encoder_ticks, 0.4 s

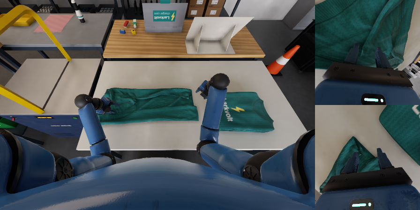R joints 10 13 117 3 -109 -147, 541 -282 112, 36 -1 -93, -61 -76 -23, 55. L joints 25 4 110 30 -104 -149, 482 283 32, 31 -39 -87, 64 -59 49, 49. Torso joints 627. Base. Head 0 60. Camera 97 -1 736, 50 0 -87, 0 -100 0
2157,2196,3376,2085,813,371,55,2333,2092,3298,2389,865,353,49,627,0,0,2048,2049,2730

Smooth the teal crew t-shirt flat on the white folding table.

2153,2205,3367,2083,804,375,55,2357,2100,3340,2400,810,360,50,627,0,0,2048,2050,2730
